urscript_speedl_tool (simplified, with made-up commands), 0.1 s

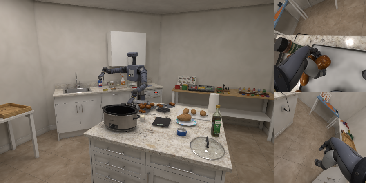R -586 427 2632, 0 100 1, -50 0 -87, 22, tips 15 21 124, 15 73 126, 7 43 74, -10 40 66, -21 39 59. L -78 678 2018, 22 97 9, 90 -24 36, 43, tips 15 -17 124, 24 -76 125, 7 -75 125, -10 -40 62, -21 -40 55. Base. Camera 715, 0 22 97, 100 0 0

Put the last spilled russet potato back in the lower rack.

right: speedl(in_tool([0.000, 0.000, 0.000, 0.00, 0.00, 0.00]), a=5)
right: rq_move(197)
right: set_thumb([0.000, 0.000, 0.000])
right: set_index([0.000, 0.000, 0.000])
right: set_middle([0.000, 0.000, 0.000])
right: set_ring([0.000, 0.000, 0.000])
right: set_little([0.000, 0.000, 0.000])
left: speedl(in_tool([0.004, 0.020, -0.100, 0.00, 0.00, 0.00]), a=5)
left: rq_move(179)
left: set_thumb([0.000, 0.000, 0.000])
left: set_index([0.000, 0.000, 0.000])
left: set_middle([0.000, 0.000, 0.000])
left: set_ring([0.001, 0.000, -0.017])
left: set_little([0.000, 0.000, 0.000])
set_base([0.000, 0.000, 0.00])
